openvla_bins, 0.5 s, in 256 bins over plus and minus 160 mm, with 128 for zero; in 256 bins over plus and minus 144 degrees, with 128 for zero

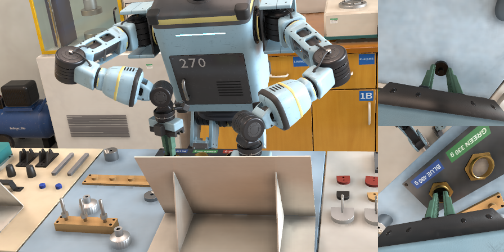R -63 85 1846, 12 90 41, 78 17 -60, 12. L 186 187 1586, 12 91 40, 96 0 -28, 28. Base. Camera 862, -12 -91 -41

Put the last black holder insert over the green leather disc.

128 128 128 128 128 128 0 128 128 128 128 128 128 0 128 128 128
